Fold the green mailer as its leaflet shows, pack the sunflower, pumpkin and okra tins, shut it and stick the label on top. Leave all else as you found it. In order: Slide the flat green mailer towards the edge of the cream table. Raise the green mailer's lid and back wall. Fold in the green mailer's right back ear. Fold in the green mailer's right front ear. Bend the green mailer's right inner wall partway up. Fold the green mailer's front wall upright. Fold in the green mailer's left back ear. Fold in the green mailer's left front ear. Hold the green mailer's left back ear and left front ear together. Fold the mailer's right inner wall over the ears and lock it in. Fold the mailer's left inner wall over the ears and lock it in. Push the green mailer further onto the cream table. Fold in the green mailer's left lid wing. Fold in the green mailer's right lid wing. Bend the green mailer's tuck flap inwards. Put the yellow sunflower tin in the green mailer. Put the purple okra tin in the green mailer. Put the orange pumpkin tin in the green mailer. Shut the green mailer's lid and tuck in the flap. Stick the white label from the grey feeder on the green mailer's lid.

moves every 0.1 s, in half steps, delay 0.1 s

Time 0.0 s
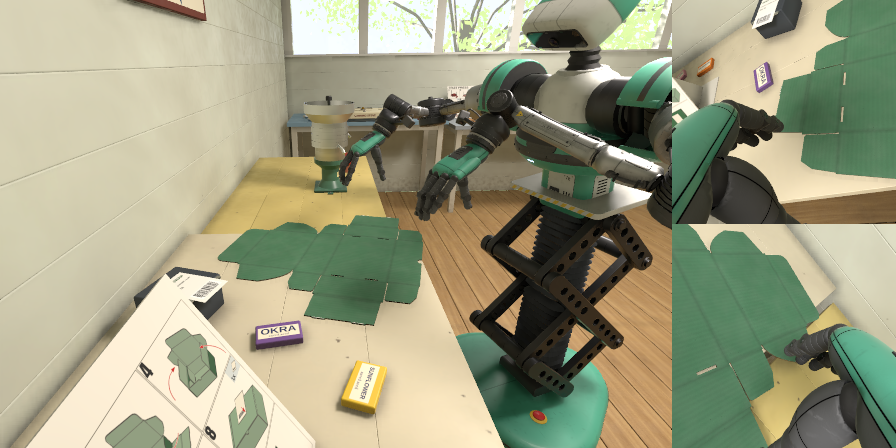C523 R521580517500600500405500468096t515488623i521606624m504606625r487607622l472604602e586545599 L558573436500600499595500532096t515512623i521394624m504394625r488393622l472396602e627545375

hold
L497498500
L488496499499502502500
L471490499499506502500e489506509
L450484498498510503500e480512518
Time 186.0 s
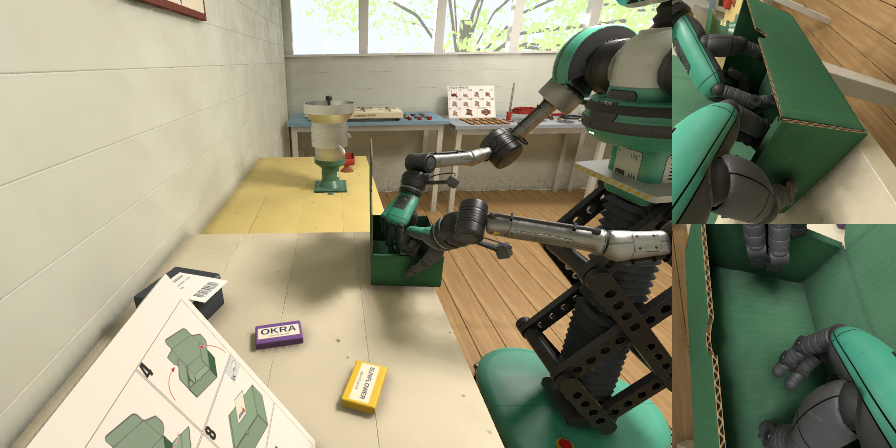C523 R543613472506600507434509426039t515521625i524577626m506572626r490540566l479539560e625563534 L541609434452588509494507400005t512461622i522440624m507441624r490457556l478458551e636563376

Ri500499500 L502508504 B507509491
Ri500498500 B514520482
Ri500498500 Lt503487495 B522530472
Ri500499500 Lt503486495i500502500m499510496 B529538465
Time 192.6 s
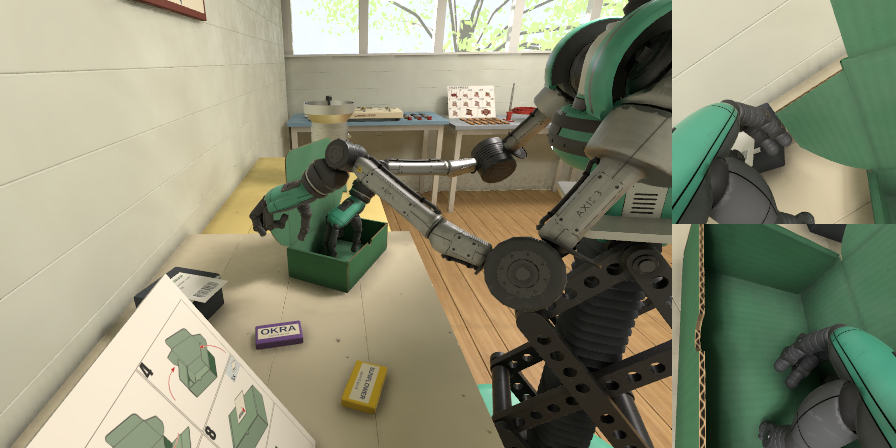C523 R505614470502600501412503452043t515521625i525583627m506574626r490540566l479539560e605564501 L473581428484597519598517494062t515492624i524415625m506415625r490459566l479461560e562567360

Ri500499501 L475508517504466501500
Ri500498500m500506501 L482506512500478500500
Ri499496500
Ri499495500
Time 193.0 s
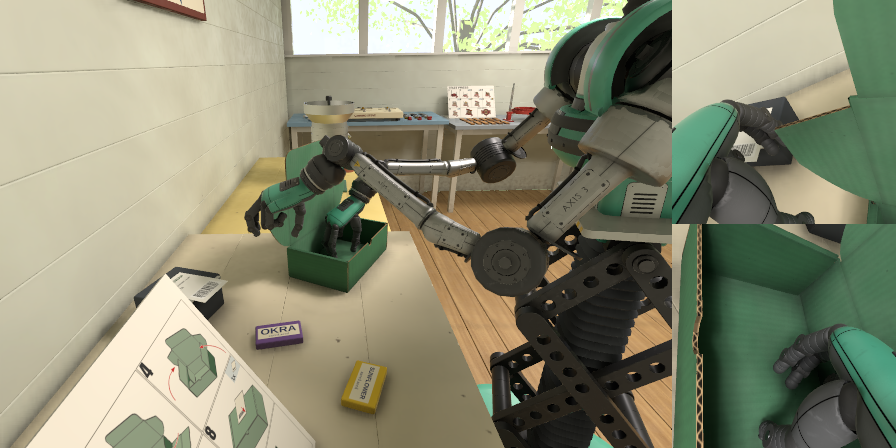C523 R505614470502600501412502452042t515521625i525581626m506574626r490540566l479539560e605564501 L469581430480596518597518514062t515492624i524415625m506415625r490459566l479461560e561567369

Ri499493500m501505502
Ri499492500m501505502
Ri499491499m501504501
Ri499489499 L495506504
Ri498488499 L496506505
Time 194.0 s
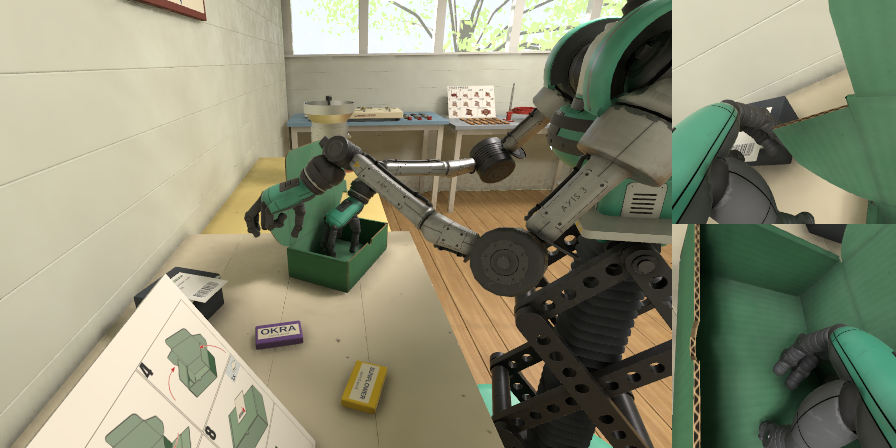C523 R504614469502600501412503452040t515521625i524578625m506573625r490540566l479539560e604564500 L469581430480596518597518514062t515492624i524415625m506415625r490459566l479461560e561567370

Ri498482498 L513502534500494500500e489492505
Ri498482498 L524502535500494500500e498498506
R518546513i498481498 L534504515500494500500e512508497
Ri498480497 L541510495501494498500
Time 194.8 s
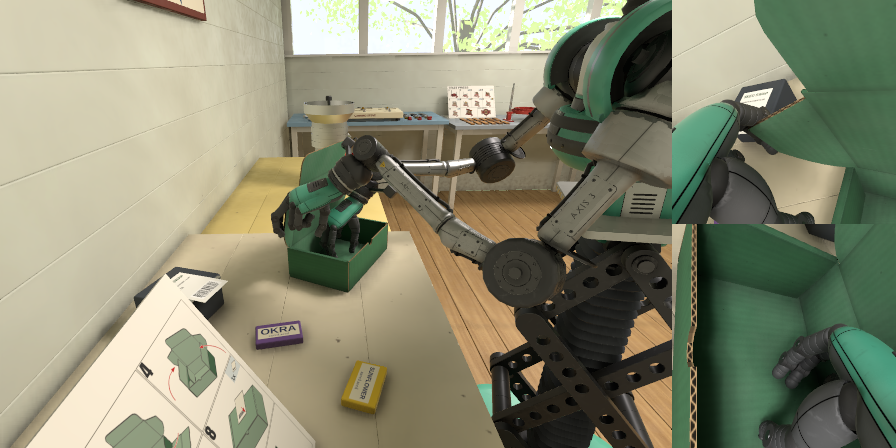C523 R504614469502600501412503452038t515521625i524573626m506573626r490540566l479539560e604564500 L483583432478596517596518521063t515492624i524414625m506414625r490459566l479461560e566570367

Ri498484496m500503501 L552508518486512502500e528514496
Ri500502500 L544502527482526504500i500502500
Rt500499500i502514503m500499503 L531496535484534505500
Ri502516503 L518494540484536508500i500502501
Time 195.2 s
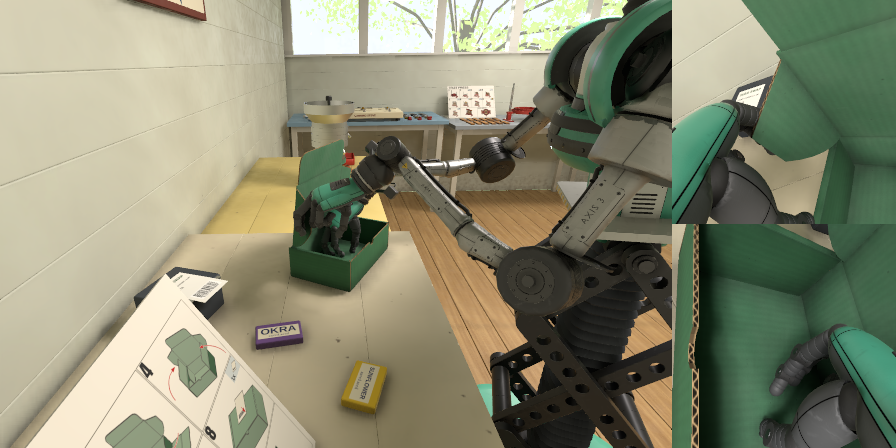C523 R505614469503600503412505452030t515522624i522558623m507576623r490540566l479539560e604564500 L493583435478597511597521509063t515492624i523414625m506414625r490459566l479461560e571573366

Rt500498500i501512502m500498504 L506492544486536509500i501502501
Ri501513502m499497504 L498494548487538511500
Ri501513503m499496505 L489496549492538511500
Ri501513503 L482502546495538514500
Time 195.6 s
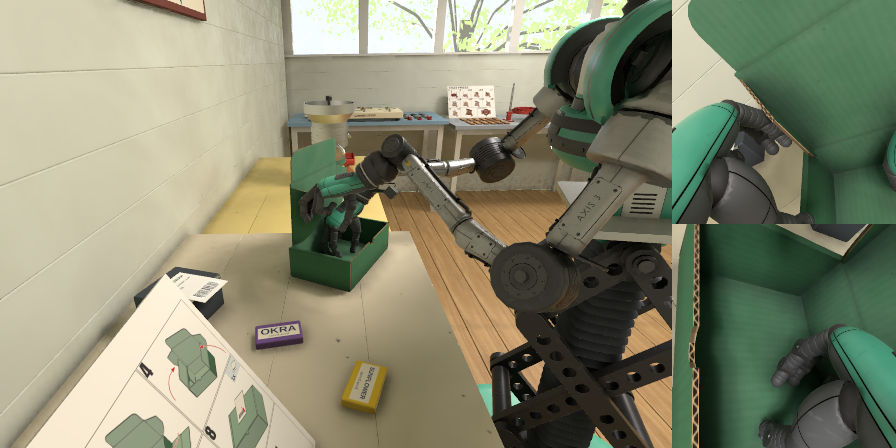C523 R505614469503600503412504452035t515521624i523566624m506576624r490540566l479539560e604564500 L495582444473596508594528481062t515492624i523415626m506414625r490459566l479461560e568571364

Ri502513502m500495504 L471506543501536516500
Ri502512501 L459512540507534517500
Ri501511501m500495503 L445516539510532520500i501498499
Ri501509501m499495503 L460514521508524513500
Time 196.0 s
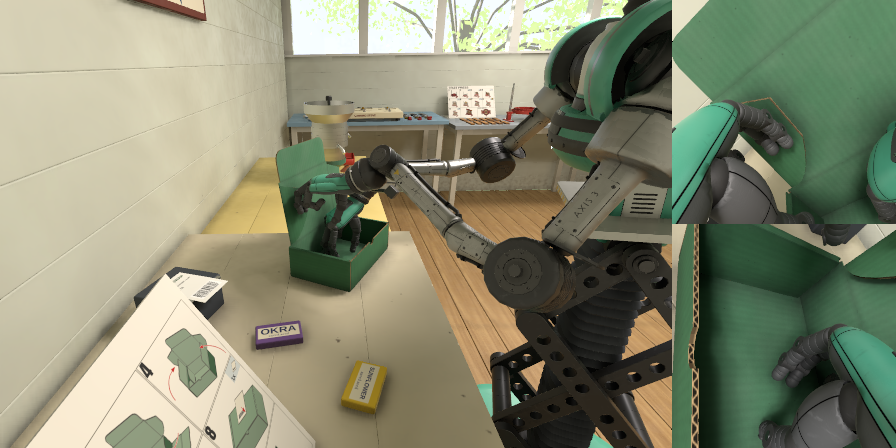C523 R504614469502600503413503452039t515521624i524573625m507575626r490540566l479539560e604564500 L488582453465592518582539459061t515492624i524417626m506415625r490459566l479461560e565569362

Rt500501500m499494503 L501504488500514500500
Rm499494502 L531496463493508490500i500498500m501498500e498490449
Ri500506501 L540496455491508486500i499499500
Ri500504501 L540496452488510482500
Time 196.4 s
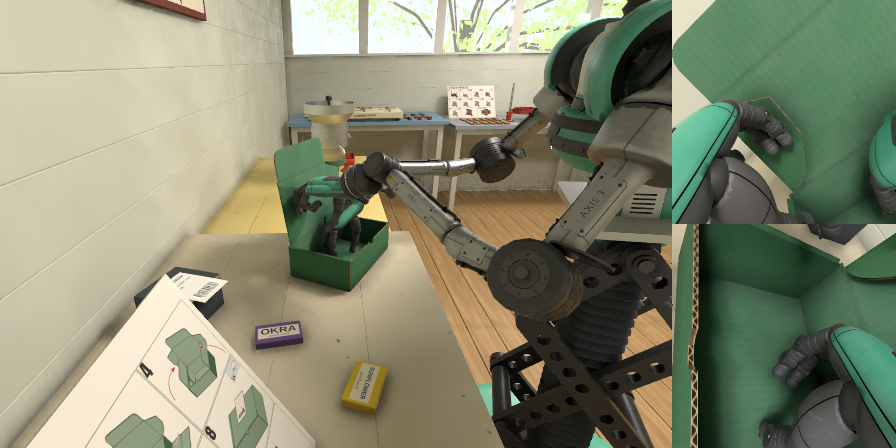C523 R504614469502600503413503452039t515521624i524576626m506574626r490540566l479539560e604564500 L490582449467592521577539450062t515492624i524415625m506415625r490459566l479461560e563567355

L538496451487514481500
Ri500503500m500494501 L535496451485520479500
L535498451485522479500
Ri500502500 L525498462487518483500
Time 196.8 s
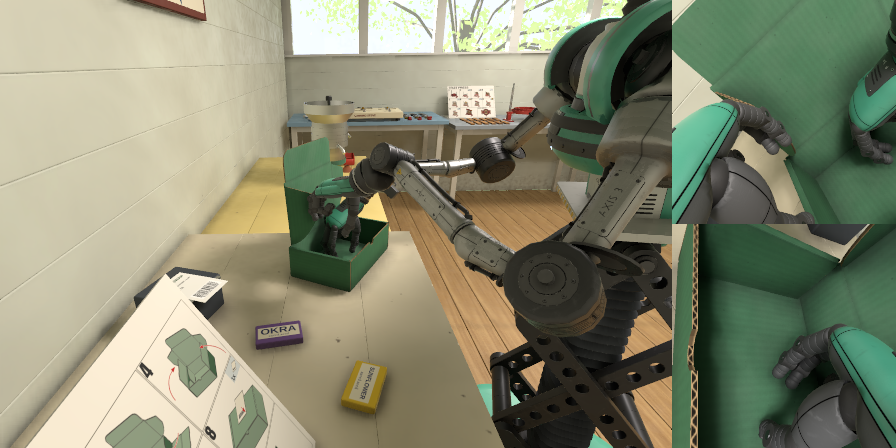C523 R504614469502600502413503452038t515521624i524575626m506574626r490540566l479539560e604564501 L499581438481597515575524438062t515492624i523415625m507414625r490459566l479461560e562563343

Rm500494501 L510500483
Ri500501501m500494501 L500500497
hold
Ri500500501
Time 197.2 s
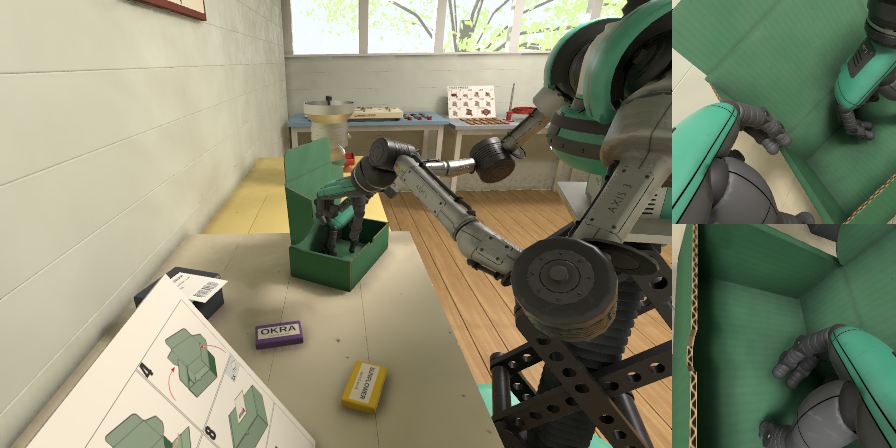C523 R504614469502600502413503452038t515521624i524575626m506573626r490540566l479539560e604564500 L502581434487598512572518433062t515492624i523415625m507414625r490459566l479461560e561559338

hold
Rm500493500
Ri499499500
hold
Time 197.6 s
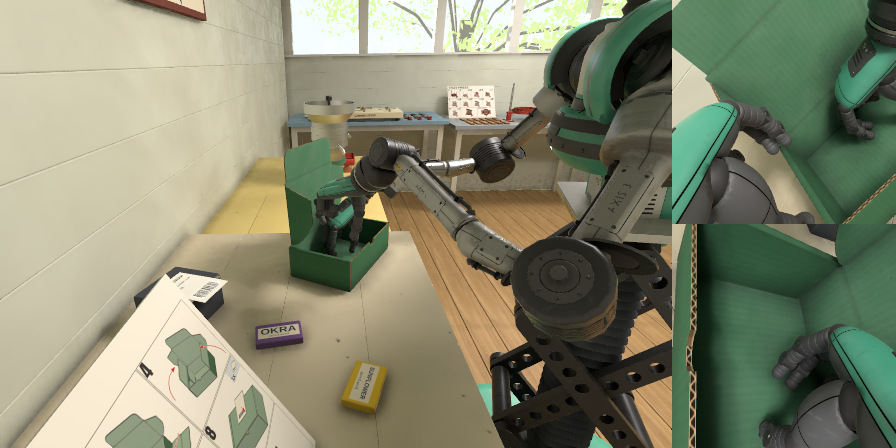C523 R504614469502600502412503452037t515521624i524575626m506572626r490540566l479539560e604564500 L502581434487598512572518433062t515492624i523415625m507414625r490459566l479461560e561559338

Ri499498500
Ri499496500m500499500
L496502502
R516538512t500497500i499498501m500503501 Lt500496500i500504500m500503500
R516498512t500492500i499504501m500511501 L499502504t500490500i500509500m500508500
R513454512t500487500i499509501m500518500 L501502506t500487500i500512500m500512500
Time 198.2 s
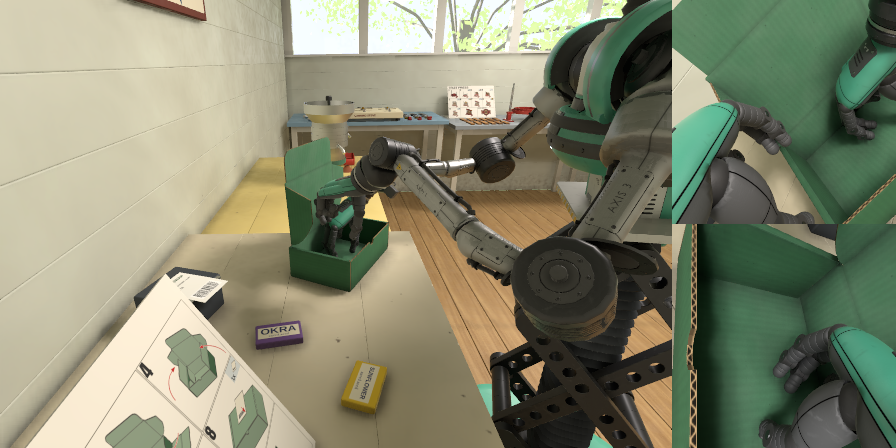C523 R504614469503600502412503452037t515521624i524577625m506569625r490540566l479539560e604564501 L502581434487598512572518433061t515492624i523415625m507415625r490459566l479461560e561559338

R504410508i499508500m500515499 L504500505t500496500i500502500m500501500
R500386503i500506499m500508499 L506500502t501487499i500506500m499506499r500500498l500500498
R509400509500506500500i501501499m500501500 L506504505498502499500t500499500i500503500m500504500r500500501l500499500
R514422522499514502500 L502508514495504496500t500498500m500505500r500500501l500500501
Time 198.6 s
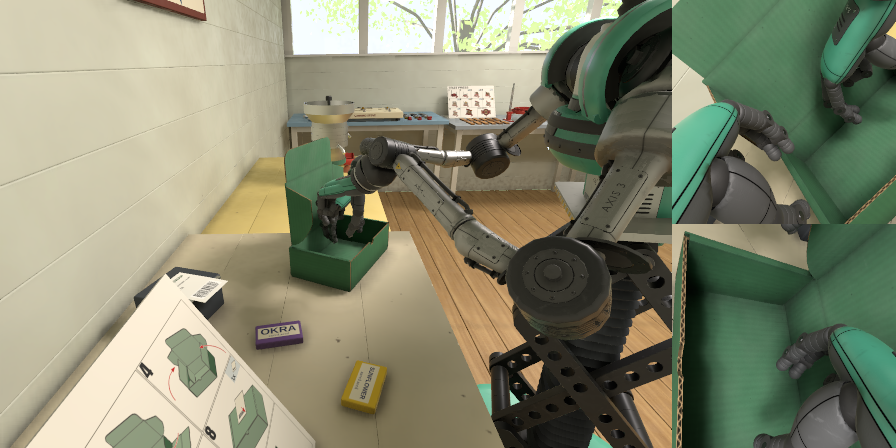C523 R506599471507600504412508452063t515509624i523586626m506586625r490540566l479539560e603561504 L503581435487598512572517433042t515481624i523424625m506422625r490459565l479461559e561559338

R524452542496524505500m500499500 L500514527490510493500t500496500i500503500m500502500r500500501l500500501
R531476557494532508500 L496520539488514489500t501483496i499508498m500507498r500500497l500500498
R534486562492536511500 L494528550485518487500t500498500i500501500m500502500r499500500l500500499
R534486562492536511500 L495532558482522484500t500507501i501497501m500499501r500500501l500500501
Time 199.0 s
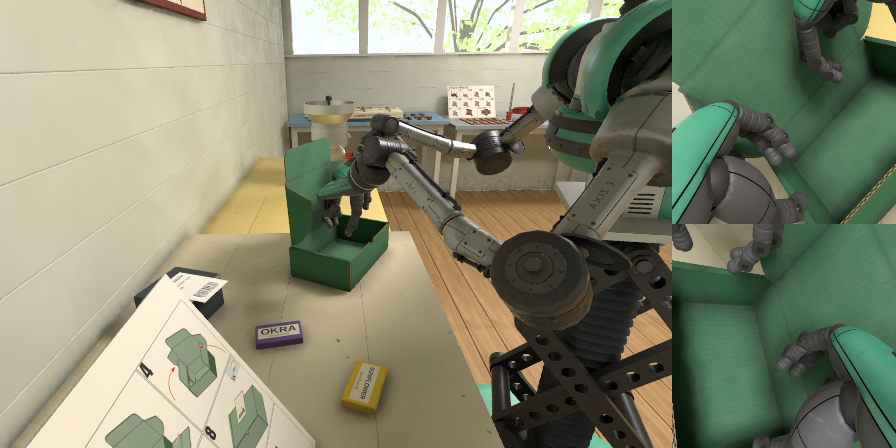C523 R511587479504600501406504467063t515508624i524585625m506585625r490540566l479539560e609561510 L503584440493600507568510427027t515472623i523430625m506429624r490459565l479461559e558559344

R534486562493536510500 L495538558482524484500
R534486562493536510500 L494544553483522485500t500506501l500500501
R534486559493538510500 L497560535489514492500m500499500
R531486557493538510500 L498574516495506496500
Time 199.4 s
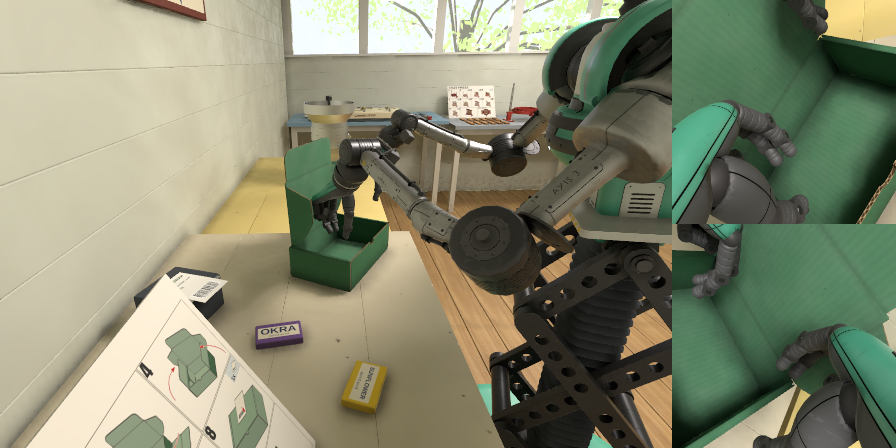C523 R517583492494600495400494493063t515508624i524585625m506585625r490540566l479539560e622564515 L502592451504600494556492417035t515479624i524428626m506428625r490460566l479461560e551558360

R525488550496536509500 L500584503
R516490543496536509500 L501584498
R504494532497538508500 L500568500
R494498523496538505500 L500548500
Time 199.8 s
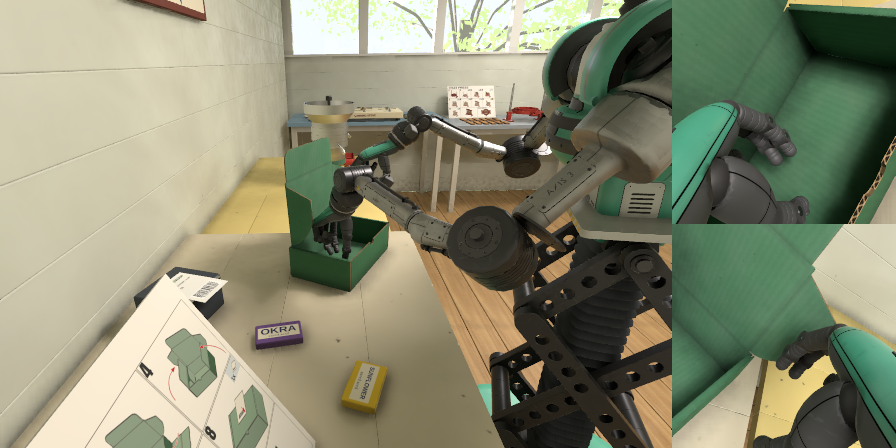C523 R523581503485599493403487521063t515508624i524585625m506585625r490540566l479539560e632566515 L502609453506599491553489416036t515479624i524427626m506427625r490460566l478461560e553560364

R487500515496538505500 L498536499
R480502510498538503500 L501534496i500499500
R475502507499538504500 L502534494
R471504506499538504500 Li500495501m500497501
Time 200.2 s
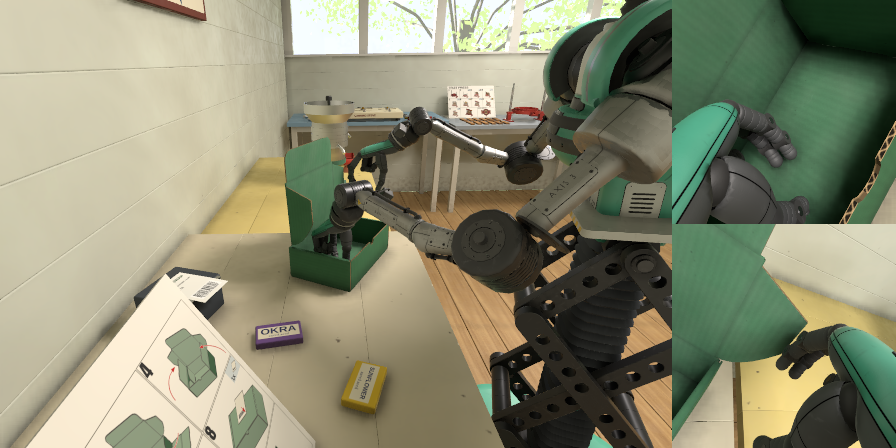C523 R520580506480598495413484547063t515508624i524585625m506585625r490540566l479539560e629569510 L502614454505600494553492416033t515479624i524431624m506430624r490460566l478461560e554562365

R470506508498538503500 L504532491i500494502m500496502
R470504508498538503500 Li500492502m500495502
R473502507498540503500 Li500491503m501494503
R473502507498540503500 Li500490503m501493503
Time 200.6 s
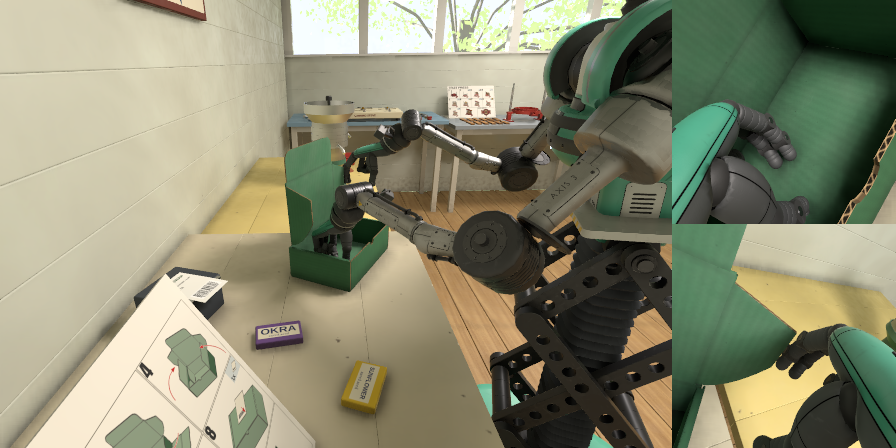C523 R515581508476597500430483570063t515508624i524585625m506585625r490540566l479539560e622571502 L502614455504600494553493416032t515479624i523432624m506431624r490460566l478461560e555562365

R473504507498538503500 Li501490503m501493503
R473504507499536502500e461488486 Li501489503m501493503
R481504506499522502500e473488500 Li501488503m501493503
R490502503500508500500 Li501487502m501493503
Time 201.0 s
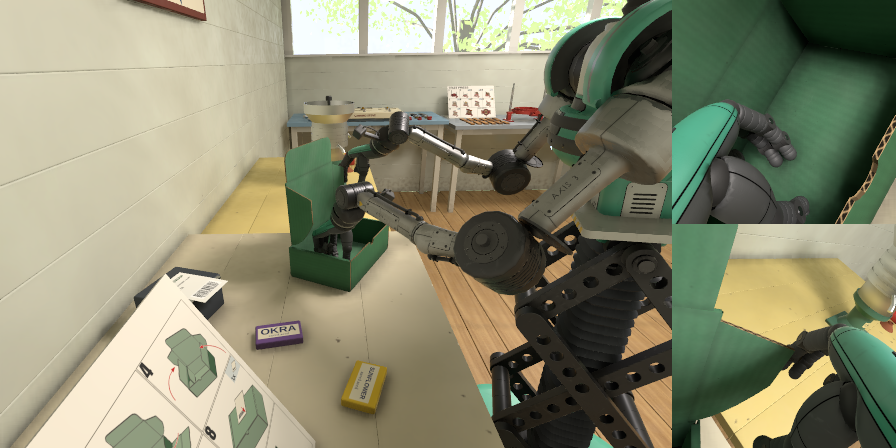C523 R510581509474596505453483587063t515508624i524585625m506585625r490540566l479539560e613570496 L502614454504600495553493416033t515479624i523432625m506429625r490460566l478461560e555562364

R496504502 Li501486502
Li501485502m500493503
hold
Li501484502
R493504503 Li501484501
R491506506 Li502483501m501493502
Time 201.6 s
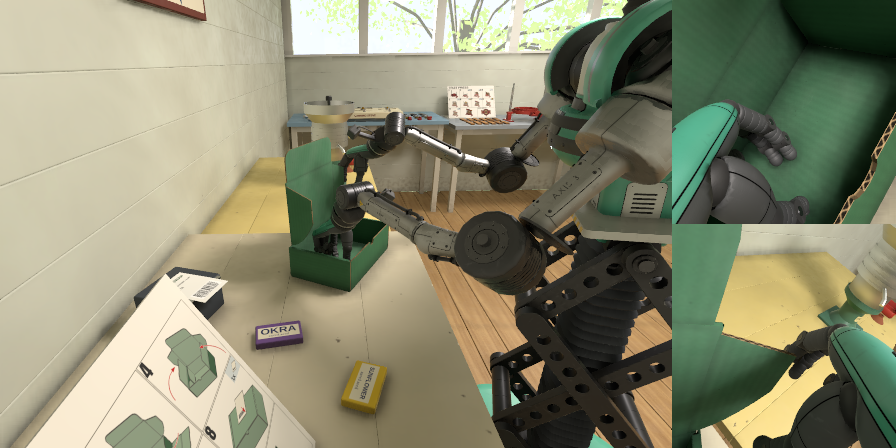C523 R509581510474596506456483588063t515508624i524585625m506585625r490540566l479539560e612570496 L502614454504600495553494415034t515479624i523431625m506428625r490460566l478461560e555562364

Li502482501
hold
Li501483501m500493503
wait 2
R488504486500502500500 Li501483501
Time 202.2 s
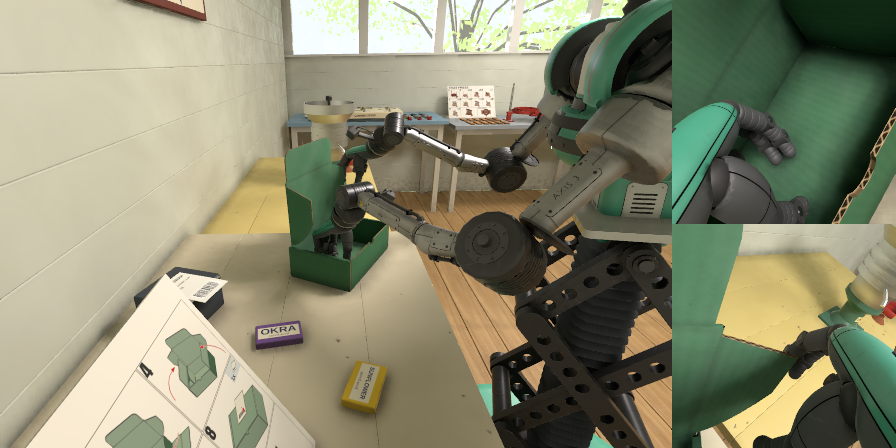C523 R509581510474596506456483588063t515508624i524585625m506585625r490540566l479539560e612570496 L502614454504600495553494415036t515479624i524428625m506427625r490460566l478461560e555562364

R483502463500506500500e480492498 Li501484502
R494504456500508500500e486492502 L500534493
R516506467500508497500e506502499 Li501487502
R530508472498506499500e519512494
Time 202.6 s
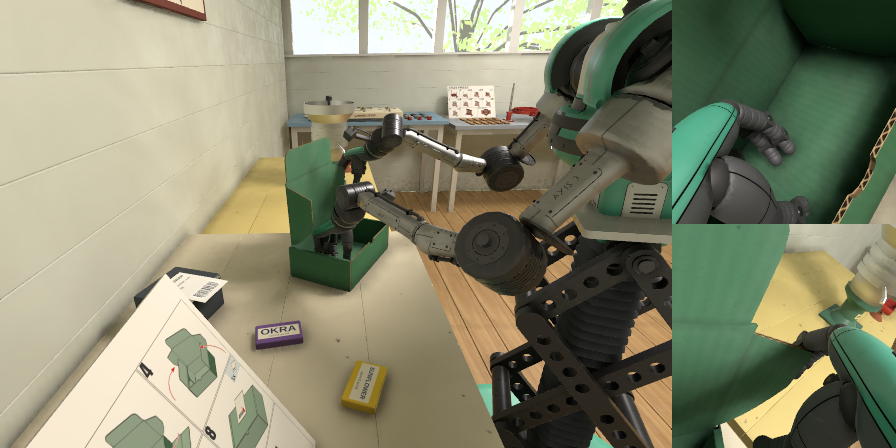C523 R508581504474596507459482590063t515508624i524585625m506585625r490540566l479539560e609569496 L502614454504600495553494415038t515479624i524425625m506427625r490460566l478461560e555562364

R533510472498504499500 Li501488501
R531512468500504497500
R528514461501506498500 Li501488501
R521512454505498496500 Li501489501
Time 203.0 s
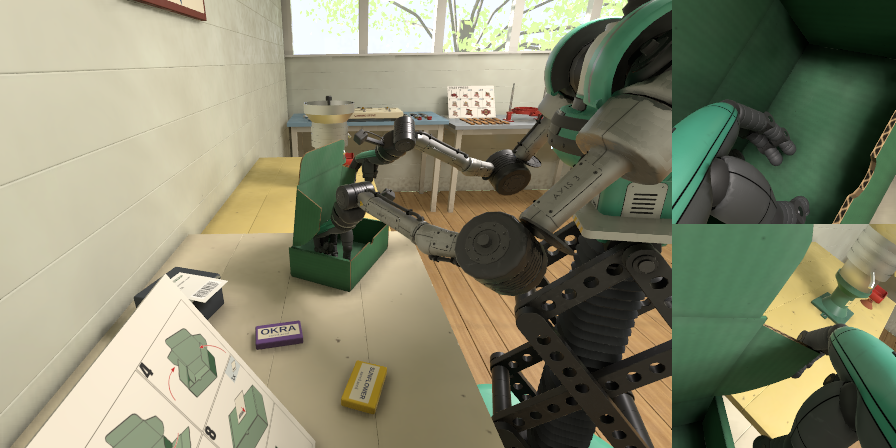C523 R515582498474596508463483591064t515508624i524586625m506587625r490540566l479539560e613571494 L502614454504600495553494415037t515479624i524426626m506427626r490460566l478461560e555562364

R513506448510484490500m500498500 Lm501493502
R499500450514472488500
R484496457515466489500i500498501
R473494466514464491500 Li500490501
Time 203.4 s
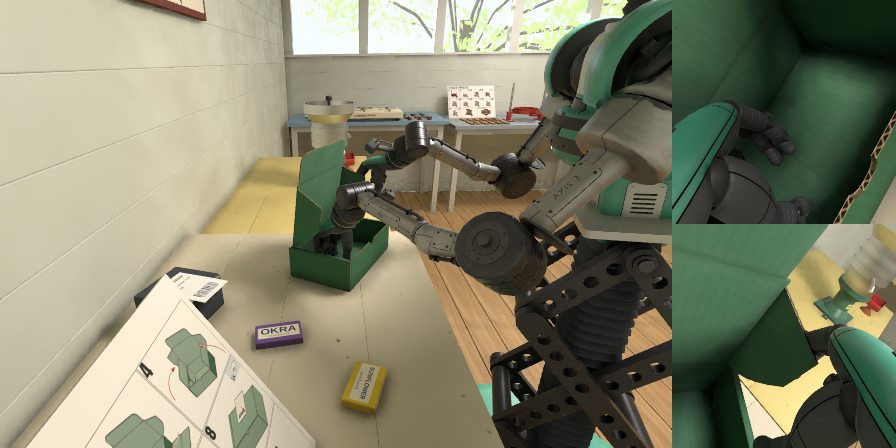C523 R520583488478597512455479587063t515508624i524586625m506585625r490540566l479539560e615573492 L502614454504600495553494415037t515479624i524426626m506428626r490460566l478461560e555562364

R464494471515462493500
R458496477515462496500i500499500
R453498483514462501500 Li500491501m501493502
R449504492514462505500
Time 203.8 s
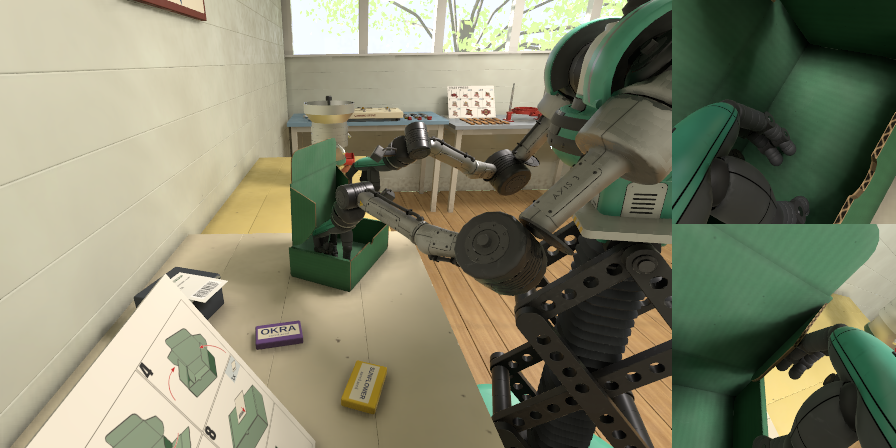C523 R514581481478596517433473569062t515508624i523585626m506585625r490540566l479539560e612571495 L502614454504600495553494415037t515479624i524426626m506428625r490460566l478461560e555562364

R447510501512464511500
R442514515511466515500 Li500492501
R437520526510470520500
R467514518505478511500i501502499m500501500
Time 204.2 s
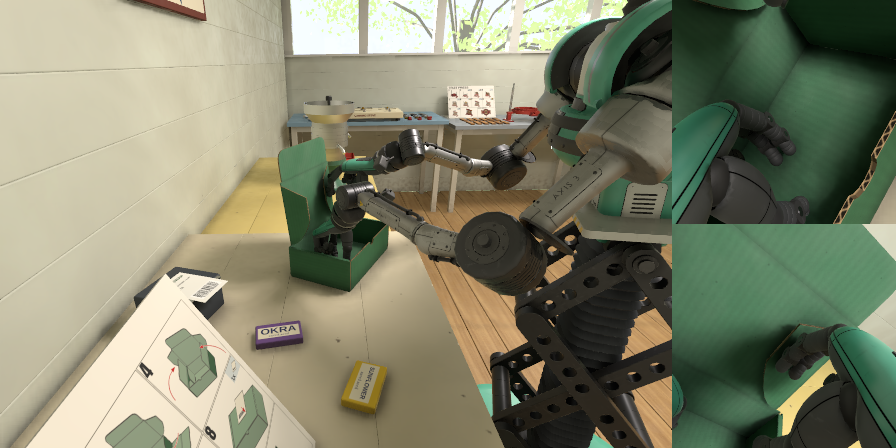C523 R503582481467592519420462546061t515508624i523583626m506584625r490540566l479539560e612568500 L502614454504600495553494415037t515479624i524426626m506428625r490460566l478461560e555562364

R519504501498488496500m501502500 Li499493501
R553496491494492488500i501503500m501502500
R563494491493492483500i500501500
R562496496492488480500 Li499493501
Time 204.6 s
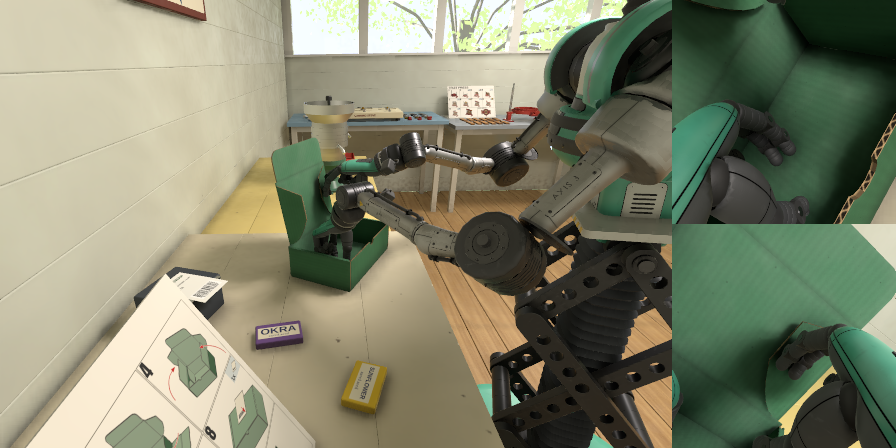C523 R505582482464592516416460536062t515508624i524585625m507585625r490540566l479539560e617568505 L502614455504600495553494415037t515479624i524426625m506428625r490460566l478461560e555562364

R561496497492484477500 Li500494501m501493502
R561498497492480477500
R563498499493478475500
R544500500494484481500
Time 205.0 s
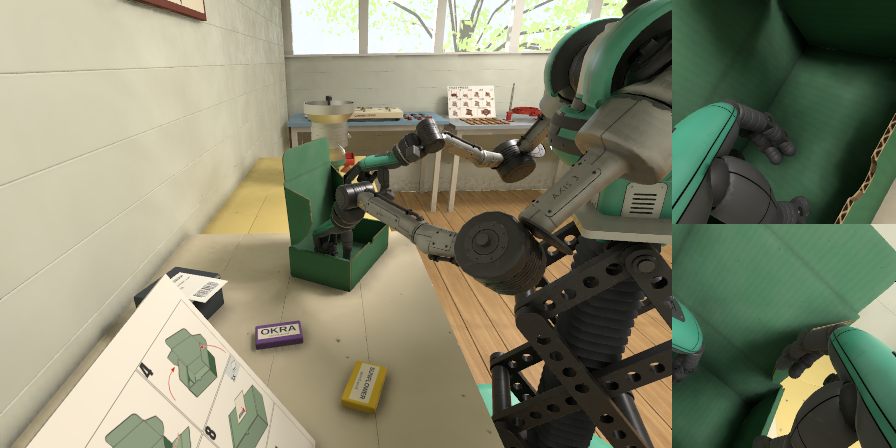C523 R519581480476597508407474528063t515508624i524586625m507586625r490540566l479539560e624567511 L502614455504600495553494415037t515479624i524427625m507426625r490460566l478461560e555562364

R517502500
Li500494501m500495502
hold
R496502502
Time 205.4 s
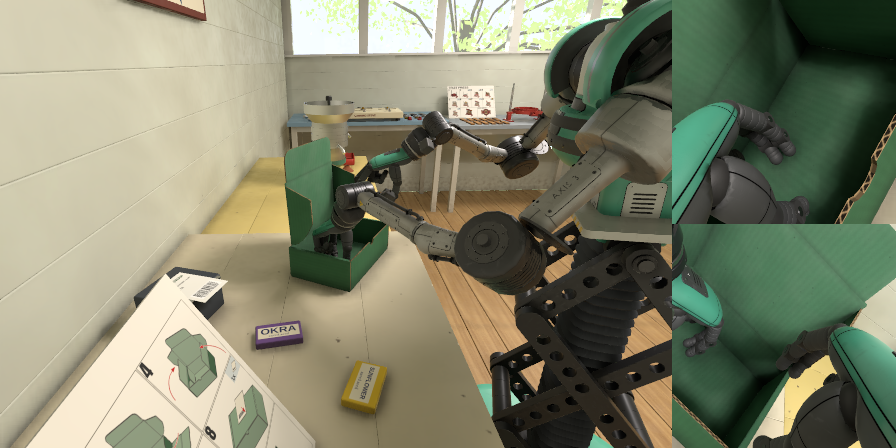C523 R526581480483598504404482521063t515508624i524586625m507586625r490540566l479539560e627566514 L502614455504600495553494415037t515479624i524427625m507426625r490460566l478461560e555562364

hold
hold
R497468500502506504500e490494503 Li500494502
R497434498505512511500e478494499 Lm500496503
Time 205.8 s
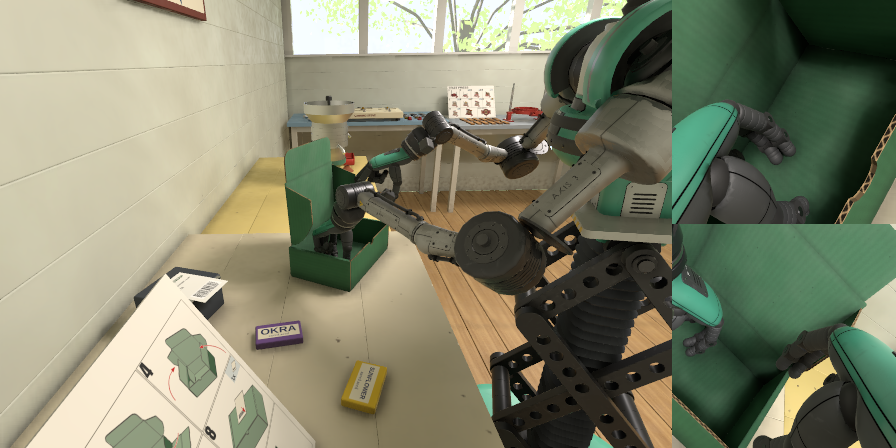C523 R526581480483598504404482522063t515508624i524586625m507586625r490540566l479539560e627566514 L502614455504600495553494415037t515479624i524427625m507427625r490460566l478461560e555562364

R498416496504516515500e470496493 Li500495502
R498418496505516514500
R498418496505516514500
R498426496503516512500 Li501494501
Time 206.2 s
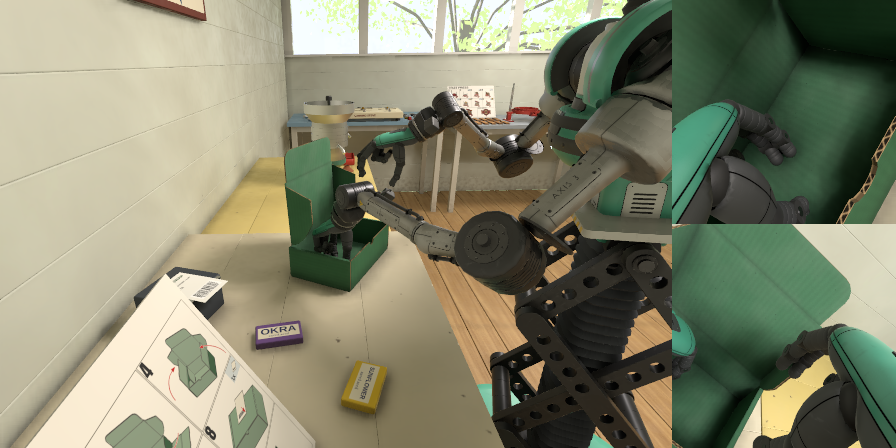C523 R526565479474596509409473530063t515508624i524586625m507586625r490540566l479539560e621565513 L502614455504600495553494415036t515479624i523428626m507427626r490460566l478461560e555562364

R497454498503510507500 Li501494500
Lm499495501
hold
R493504503500500500500
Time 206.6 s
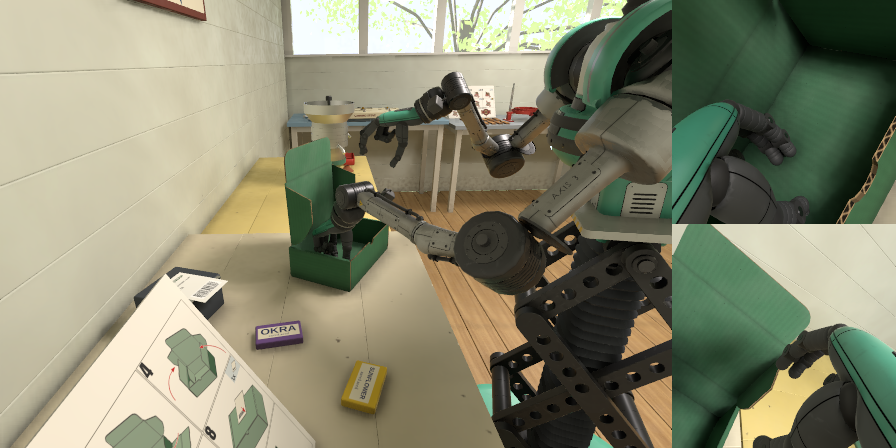C523 R526554478469594513413467536063t515508624i524586625m507586625r490540566l479539560e616564511 L502614455503600495553494415036t515479624i524428625m507427625r490460566l478461560e555562364

R494502501
hold
Rt516506501i501510499m500504501r500499501
Rt543531494i501525495m499518501r499500517l500499504
Rt554555478i502542484m499542494r496526548l496508529 Lm500496503
